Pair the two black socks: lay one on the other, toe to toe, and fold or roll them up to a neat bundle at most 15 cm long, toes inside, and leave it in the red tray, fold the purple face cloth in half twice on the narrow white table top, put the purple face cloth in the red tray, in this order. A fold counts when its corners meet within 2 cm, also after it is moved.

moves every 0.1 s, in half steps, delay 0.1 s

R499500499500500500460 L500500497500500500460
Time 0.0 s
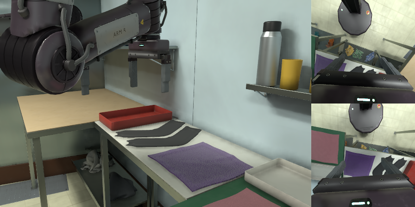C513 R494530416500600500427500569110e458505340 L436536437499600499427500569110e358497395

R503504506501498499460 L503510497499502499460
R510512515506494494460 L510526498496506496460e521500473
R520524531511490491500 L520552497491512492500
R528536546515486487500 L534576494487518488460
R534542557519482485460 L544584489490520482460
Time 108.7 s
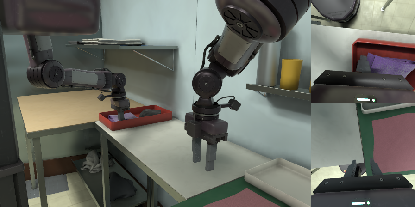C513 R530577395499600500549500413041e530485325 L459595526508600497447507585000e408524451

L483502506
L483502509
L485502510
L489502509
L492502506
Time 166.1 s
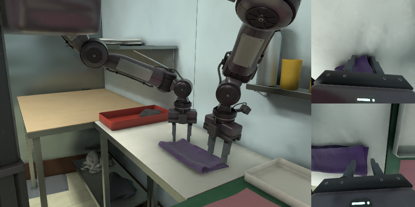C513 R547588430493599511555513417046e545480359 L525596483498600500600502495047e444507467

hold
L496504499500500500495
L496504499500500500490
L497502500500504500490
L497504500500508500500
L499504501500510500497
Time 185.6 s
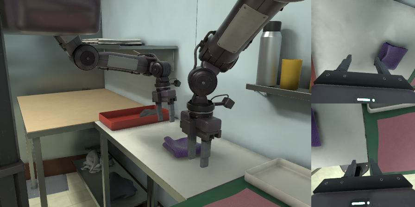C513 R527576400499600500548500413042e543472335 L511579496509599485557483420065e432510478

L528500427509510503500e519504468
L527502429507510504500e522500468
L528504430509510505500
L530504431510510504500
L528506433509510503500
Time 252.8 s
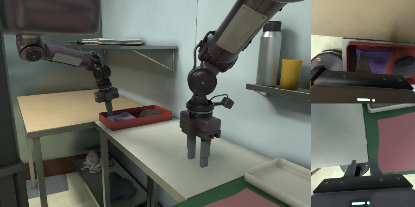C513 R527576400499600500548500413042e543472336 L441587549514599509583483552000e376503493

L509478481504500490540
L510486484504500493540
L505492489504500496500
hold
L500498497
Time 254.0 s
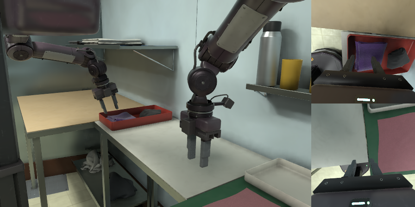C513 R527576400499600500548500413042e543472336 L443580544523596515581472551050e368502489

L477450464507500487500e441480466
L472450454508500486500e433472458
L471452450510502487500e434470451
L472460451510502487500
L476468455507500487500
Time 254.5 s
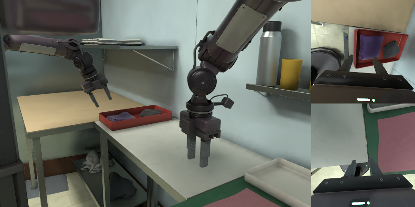C513 R527576400500600500548500412042e543472336 L436567533534591522578459548060e351495479

L482478466504500490500
L488486478503500494500
L494494489
hold
hold
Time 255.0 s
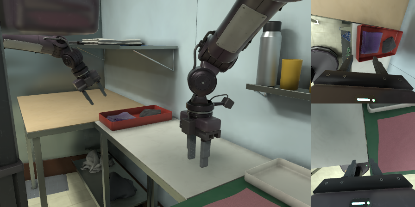C513 R527576400499600500548500413042e543472336 L433563526540588525575453547060e342491468

hold
hold
hold
L497500497
hold
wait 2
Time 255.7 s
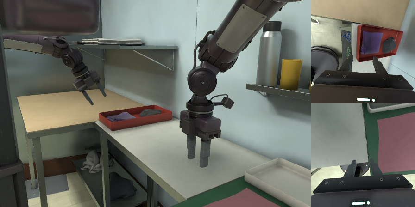C513 R527576400500600500548500413042e543472336 L433563526540588524575453547060e342491468

L499498499
hold
hold
hold
hold
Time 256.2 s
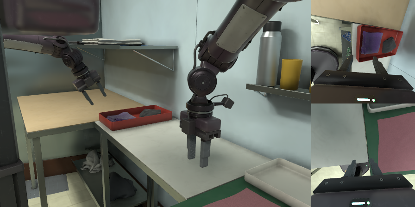C513 R527576400500600500548500413042e543472336 L433563526540588524575453547060e342491468

hold
hold
hold
hold
hold
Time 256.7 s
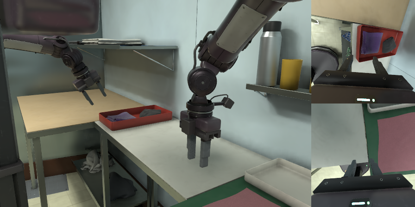C513 R527576400500600500548500413042e543472336 L433563526540588524575453547060e342491468

done
